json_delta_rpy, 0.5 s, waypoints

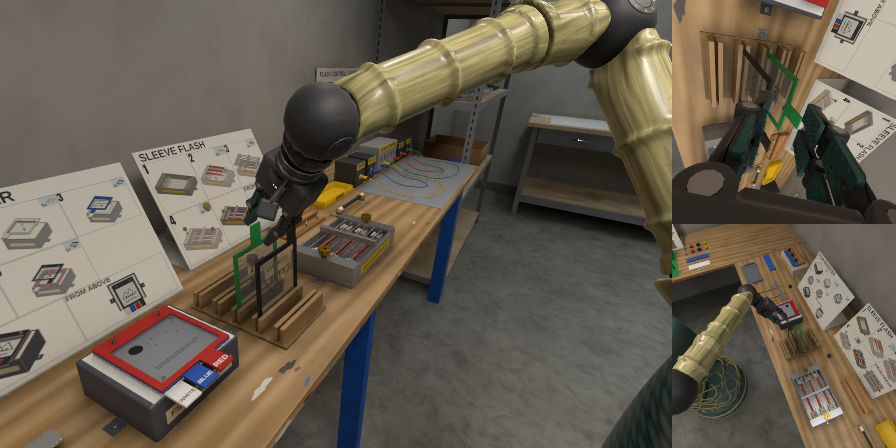R 690 33 1108, 60 -15 -78, 80 19 57, 34. Base. Camera 241 396 1364, 59 -70 -41, -75 -66 6

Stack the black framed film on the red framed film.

{"arm": {"position": {"x": 58.8, "y": -97.8, "z": 4.9}, "rotation": {"roll": 4.9, "pitch": 28.7, "yaw": 5.5}}}
